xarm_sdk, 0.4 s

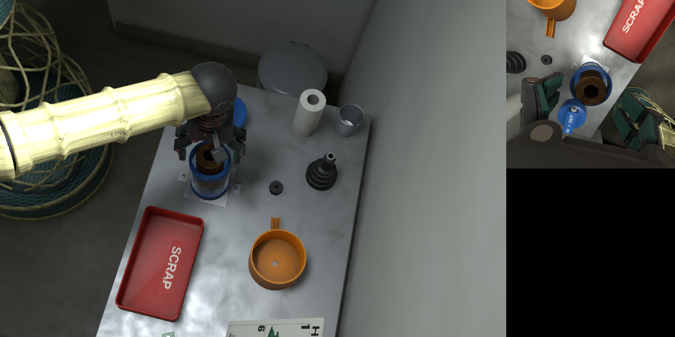R 780 -174 181, 0 0 -100, -95 -32 0, 94. Base. Camera 961 -617 1213, -8 39 -92, 93 36 7
arm.set_servo_cartesian([779.5, -173.7, 181.3, -179.9, -0.2, -71.2])
arm.set_gripper_position(716)
base.move(0.0, 0.0, 0.0)

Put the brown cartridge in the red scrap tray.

arm.set_servo_cartesian([780.3, -173.1, 159.5, -179.9, -0.2, -71.2])
arm.set_gripper_position(563)
